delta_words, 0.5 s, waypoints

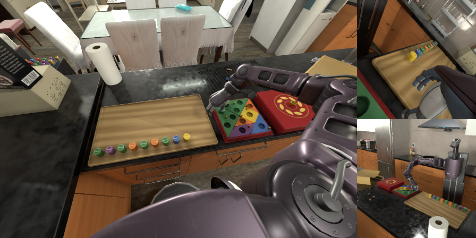R 177 467 361, 0 100 0, -93 0 -38, 46, tips 13 10 104, 20 68 105, 5 69 105, -8 33 54, -18 33 47. Base. Head -19 56. Camera 546, 0 83 56, 100 0 0

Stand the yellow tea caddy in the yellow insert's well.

R left 133 down 12 near 106 ccw 31 open 1t500500500i500501500m500500500r500500502l500500502 B500500500
